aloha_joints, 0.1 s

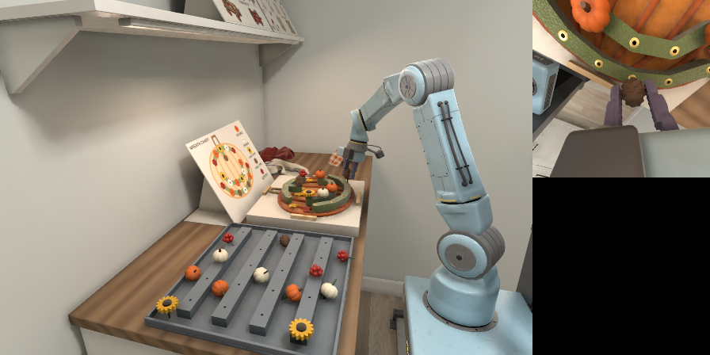R joints 32 19 -26 105 2 72 -131, 365 -329 966, 15 13 -98, 69 -73 1, 29. Torso joints 408. Base. Camera 291 802 1363, 30 -89 -34, -95 -31 -4
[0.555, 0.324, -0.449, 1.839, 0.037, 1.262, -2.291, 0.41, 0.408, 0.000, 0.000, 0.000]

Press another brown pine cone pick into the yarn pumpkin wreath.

[0.558, 0.331, -0.447, 1.841, 0.045, 1.253, -2.293, 0.00, 0.408, 0.000, 0.000, 0.000]
